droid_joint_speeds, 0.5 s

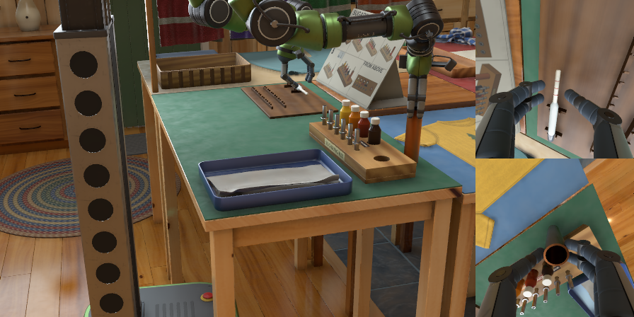R joints 0 30 64 35 -80 110, 669 -169 941, -2 -4 -100, -37 -93 4, 28, tips 0 -23 145, 12 23 146, -12 23 146. L joints 29 17 73 -7 -107 -24, 525 461 867, 36 4 -93, -93 -11 -36, 30, tips 0 24 145, 12 -23 147, -12 -24 146. Torso joints 748. Base. Camera 74 -1561 1389, 10 93 -36, 99 -12 -3

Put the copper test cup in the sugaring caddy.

[0.05, -0.12, 0.44, 0.00, -0.29, 0.14, 0.89, 0.000, 0.007, -0.004, 0.000, -0.008, -0.002, 0.000, -0.006, -0.001, 0.00, 0.00, 0.00, 0.00, 0.00, 0.00, 0.76, 0.000, 0.000, 0.000, 0.000, 0.000, 0.000, 0.000, 0.000, 0.000, 0.000, 0.000, 0.000, 0.000]
